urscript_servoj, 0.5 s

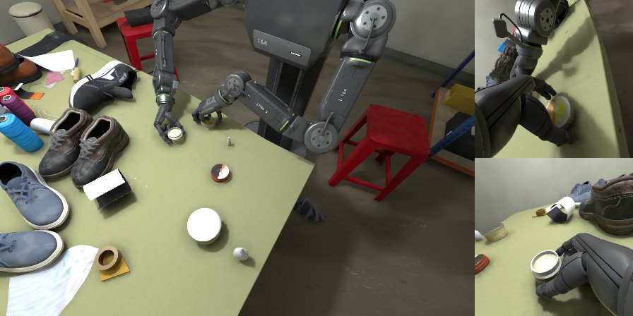R joints 8 67 -44 114 22 -8 101, 456 -200 18, 17 81 -56, 98 -20 0, 35, tips 13 6 106, 13 71 106, 5 36 61, -8 34 54, -18 33 49. L joints 40 9 -80 114 20 -75 32, 328 -147 17, 7 -1 -100, -50 87 -4, 68, tips 13 1 104, 19 -79 105, 5 -80 105, -9 -33 56, -18 -32 51. Torso joints 596. Camera 774 231 624, -49 -27 -83, -53 85 4
servoj([0.1426, 1.1750, -0.7696, 1.9812, 0.3910, -0.1459, 1.7569]) # right
rq_move(144) # right
set_thumb([0.013, 0.006, 0.106]) # right
set_index([0.013, 0.071, 0.106]) # right
set_middle([0.005, 0.036, 0.061]) # right
set_ring([-0.008, 0.034, 0.054]) # right
set_little([-0.018, 0.033, 0.049]) # right
servoj([0.7062, 0.1595, -1.4044, 1.9890, 0.3558, -1.3103, 0.5524]) # left
rq_move(39) # left
set_thumb([0.013, 0.001, 0.104]) # left
set_index([0.019, -0.079, 0.105]) # left
set_middle([0.005, -0.080, 0.105]) # left
set_ring([-0.009, -0.033, 0.056]) # left
set_little([-0.018, -0.032, 0.051]) # left
set_torso([0.596])

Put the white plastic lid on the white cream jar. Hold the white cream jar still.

rq_move(146) # right
set_thumb([0.013, 0.008, 0.105]) # right
set_middle([0.005, 0.036, 0.063]) # right
set_ring([-0.008, 0.034, 0.056]) # right
set_little([-0.018, 0.033, 0.050]) # right
servoj([0.7062, 0.1609, -1.4039, 1.9908, 0.3562, -1.3105, 0.5524]) # left
rq_move(111) # left
set_thumb([0.013, -0.012, 0.104]) # left
set_index([0.019, -0.066, 0.105]) # left
set_middle([0.005, -0.068, 0.105]) # left
